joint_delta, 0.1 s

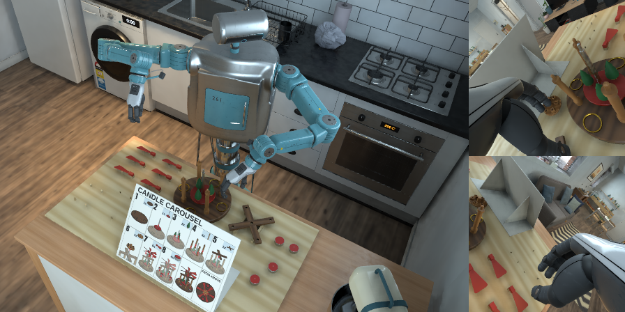R joints 102 79 -72 136 -102 86 -123, 385 -300 1202, 0 0 -100, 100 0 0, 23, tips 15 27 124, 24 66 125, 6 66 126. L joints 85 44 -83 98 77 -56 12, 532 138 1071, 0 -1 -100, -73 69 0, 68, tips 15 -6 124, 24 -88 125, 6 -88 125. Torso joints 390. Base. Camera 1540 286 2264, -70 -11 -70, -23 97 8

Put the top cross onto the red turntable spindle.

R500500500500500501500501t500500500i500500500m500500500 L454532484500393531615501t500500500i500500500m500500500 B500500500
